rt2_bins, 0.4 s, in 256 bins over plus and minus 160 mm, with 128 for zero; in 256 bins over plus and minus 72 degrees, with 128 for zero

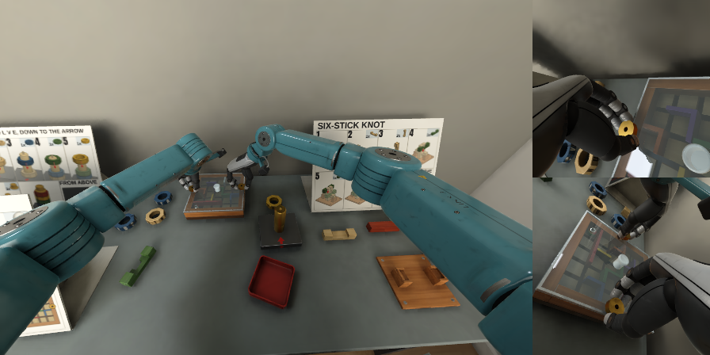R 647 -48 61, 0 -2 -100, 48 88 -2, 18, tips 15 30 124, 24 63 125, 6 62 124. L 679 120 61, 0 1 -100, -74 -67 -1, 17, tips 16 -30 124, 24 -62 125, 6 -63 125. Base. Head -14 41. Camera 179 -21 500, 73 -18 -66, -24 -97 0

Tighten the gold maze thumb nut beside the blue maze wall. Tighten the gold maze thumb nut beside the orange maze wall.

0 127 128 127 128 128 67 249 129 133 126 128 124 127 127 124 127 128 128 128 128 128 67 249 128 128 128 128 128 128 128 128 128 128 128 128 128 128
